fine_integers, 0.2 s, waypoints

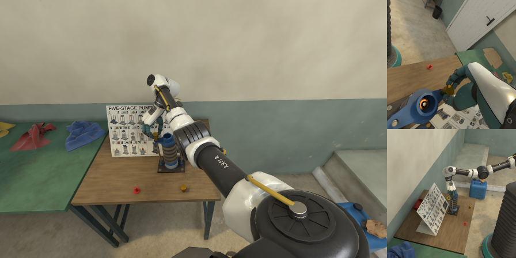R 592 -298 243, 0 0 -100, 7 100 0, 19, tips 16 29 124, 23 64 125, 6 63 125, -10 43 56, -22 42 51. Base. Head -42 41. Camera 56 -61 756, 57 -50 -65, -67 -75 0
59169,-29849,24349,1161,31364,48,1925,1650,2906,12442,2344,6371,12536,582,6290,12453,-993,4250,5580,-2198,4224,5080,0,0,0,-7276,7088

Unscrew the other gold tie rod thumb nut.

59140,-29803,24320,864,31440,-84,472,1549,4610,11841,2281,5490,12337,632,5625,12278,-1041,4200,5639,-2147,4182,5106,3,-17,3,-7268,7089
